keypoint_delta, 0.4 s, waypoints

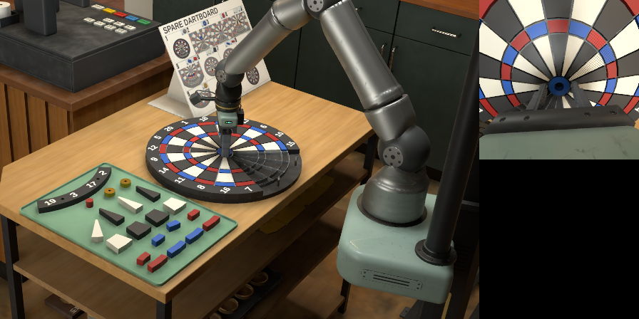R 27 986 1760, 0 100 0, -10 0 100, 48. Base. Camera 1029, 3 50 86, 100 -7 0

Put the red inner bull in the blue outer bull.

R500492499500501493499501508 B500500500
